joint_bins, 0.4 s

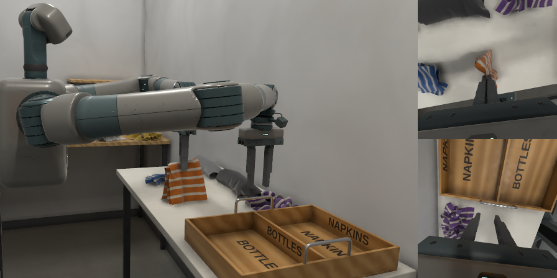R joints 101 42 -97 91 -82 90 -42, 654 -272 133, 0 0 -100, -100 0 0, 42. L joints 99 21 -91 109 99 -89 85, 523 23 127, 0 0 -100, -6 -100 0, 3. Torso joints 605. Base. Camera 47 -1274 445, 40 90 -16, 92 -40 4

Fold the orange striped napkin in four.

128 128 128 128 128 128 128 84 131 147 129 137 131 123 123 0 128 128 128 128
